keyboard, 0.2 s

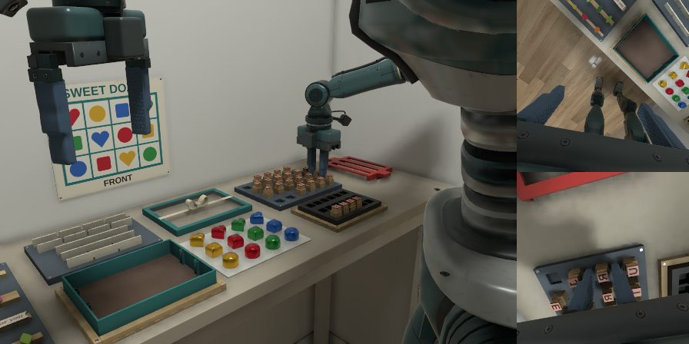R 151 366 1083, 0 100 0, 66 0 -75, 27. L -156 103 431, 0 100 0, 34 0 94, 110. Base. Camera 398, 0 32 95, 100 1 0

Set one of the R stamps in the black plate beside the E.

R> f2
